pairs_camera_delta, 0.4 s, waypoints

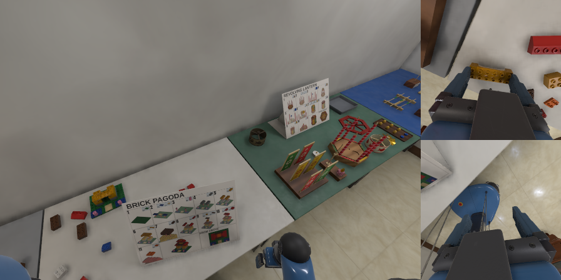R 221 438 649, 0 68 73, 100 2 -2, 94. L -494 634 589, 0 68 73, 64 -56 53, 88. Base. Camera 894, 0 -68 -73

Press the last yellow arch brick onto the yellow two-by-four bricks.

R: position x=+0 y=+0 z=+0 | L: position x=-3 y=-38 z=-1 rotation rx=+0.0 ry=+0.7 rz=+0.7 grip=-10 | base forward=+0 left=+0 turn_left=+0.0
